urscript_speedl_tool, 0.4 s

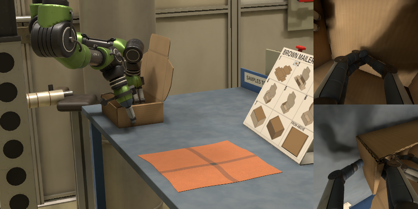R -108 504 1797, 20 86 46, -31 -39 87, 5, tips 0 -12 143, 12 9 145, -12 11 145. L -91 520 1940, 13 94 -32, -33 35 88, 0, tips 0 0 142, 12 -4 145, -12 -3 145. Base. Camera 536, -1 25 97, 100 4 0

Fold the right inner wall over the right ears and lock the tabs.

speedl(in_tool([0.002, 0.001, 0.004, 0.26, 0.02, -0.09]), a=5) # right
rq_move(255) # right
set_thumb([0.000, 0.000, 0.000]) # right
set_index([0.000, 0.000, 0.000]) # right
set_middle([0.000, 0.000, 0.000]) # right
speedl(in_tool([0.000, 0.000, 0.000, 0.00, 0.00, 0.00]), a=5) # left
rq_move(254) # left
set_thumb([0.000, 0.000, 0.000]) # left
set_index([0.000, 0.000, 0.000]) # left
set_middle([0.000, 0.000, 0.000]) # left
set_base([0.000, 0.000, 0.000])
